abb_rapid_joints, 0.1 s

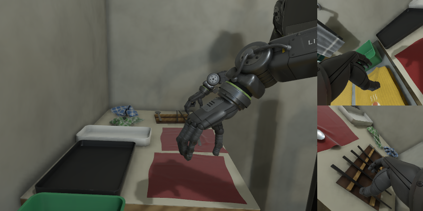R joints -17 40 8 90 55 -42 -22, 398 -435 47, 0 0 -100, 99 14 0, 53, tips 13 7 104, 20 73 105, 5 73 105, -8 34 55, -18 33 50. L joints 29 73 -57 114 29 -53 67, 463 345 172, 0 0 -100, -98 -17 0, 50, tips 12 -8 104, 18 -71 106, 3 -71 105, -10 -71 102, -23 -73 92. Torso joints 930. Base. Camera 529 789 373, 5 -97 -24, -100 -6 2
T_ROB_R: MoveAbsJ [-17.5,39.7,8.3,89.6,54.9,-42.5,-22.1], vmax, fine, tool0;
T_ROB_R: g_MoveTo 53.3;
T_ROB_R: Set_thumb [12.9,6.7,104.4];
T_ROB_R: Set_index [19.7,72.5,105.2];
T_ROB_R: Set_middle [5.2,72.8,105.1];
T_ROB_R: Set_ring [-8.5,33.8,55.4];
T_ROB_R: Set_little [-17.6,32.9,49.7];
T_ROB_L: MoveAbsJ [28.5,73.2,-56.9,114.3,28.9,-52.7,67.1], vmax, fine, tool0;
T_ROB_L: g_MoveTo 50.2;
T_ROB_L: Set_thumb [12.2,-7.9,104.4];
T_ROB_L: Set_index [17.6,-70.7,105.6];
T_ROB_L: Set_middle [3.5,-70.6,105.3];
T_ROB_L: Set_ring [-10.4,-71.2,102.2];
T_ROB_L: Set_little [-22.8,-72.6,91.5];
Set_torso [929.7];
Set_base [0.0,0.0,0.0];

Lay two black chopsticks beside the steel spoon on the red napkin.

T_ROB_R: MoveAbsJ [-17.0,39.1,7.5,88.0,55.0,-41.3,-23.2], vmax, fine, tool0;
T_ROB_R: g_MoveTo 55.9;
T_ROB_R: Set_thumb [12.9,5.4,104.3];
T_ROB_R: Set_index [19.7,73.8,105.2];
T_ROB_R: Set_middle [5.2,73.7,105.0];
T_ROB_R: Set_ring [-9.0,33.9,55.3];
T_ROB_R: Set_little [-17.5,32.5,50.2];
T_ROB_L: g_MoveTo 50.3;
T_ROB_L: Set_thumb [12.3,-7.6,104.4];
T_ROB_L: Set_index [17.6,-71.2,105.7];
T_ROB_L: Set_middle [3.4,-70.4,105.3];
T_ROB_L: Set_ring [-10.5,-71.4,102.2];
T_ROB_L: Set_little [-22.7,-73.3,91.6];
Set_base [0.0,-0.1,0.0];
